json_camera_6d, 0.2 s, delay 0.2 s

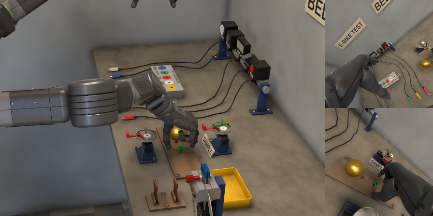R 52 101 1501, -2 86 51, 98 -8 18, 34, tips 15 12 125, 15 80 126, 7 43 74, -10 40 66, -21 39 59. L -26 -308 1595, -3 86 51, -99 5 -14, 96, tips 15 12 123, 21 -106 124, 4 -106 125, -13 -107 122, -28 -104 102. Base. Camera 884, 2 -86 -51
{"right": {"position": [0.052, 0.101, 1.501], "rotation": [-0.200, -0.500, 0.843, 0.980, -0.081, 0.184], "gripper": 0.034, "thumb": [0.015, 0.012, 0.125], "index": [0.015, 0.080, 0.126], "middle": [0.007, 0.043, 0.074], "ring": [-0.010, 0.040, 0.066], "little": [-0.021, 0.039, 0.059]}, "left": {"position": [-0.026, -0.308, 1.595], "rotation": [0.151, 0.505, -0.850, -0.988, 0.055, -0.143], "gripper": 0.096, "thumb": [0.015, 0.012, 0.123], "index": [0.021, -0.106, 0.124], "middle": [0.004, -0.106, 0.125], "ring": [-0.013, -0.107, 0.122], "little": [-0.028, -0.104, 0.102]}, "base": [0.000, 0.000, 0.000]}

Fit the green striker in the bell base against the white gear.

{"right": {"position": [0.052, 0.105, 1.504], "rotation": [-0.200, -0.499, 0.843, 0.980, -0.080, 0.185], "gripper": 0.025, "thumb": [0.015, 0.018, 0.125], "index": [0.015, 0.071, 0.126], "middle": [0.007, 0.043, 0.074], "ring": [-0.010, 0.040, 0.066], "little": [-0.021, 0.039, 0.059]}, "left": {"position": [-0.026, -0.308, 1.595], "rotation": [0.151, 0.506, -0.849, -0.988, 0.055, -0.143], "gripper": 0.096, "thumb": [0.015, 0.012, 0.123], "index": [0.021, -0.106, 0.124], "middle": [0.004, -0.106, 0.125], "ring": [-0.013, -0.107, 0.122], "little": [-0.028, -0.104, 0.102]}, "base": [0.000, 0.000, 0.000]}
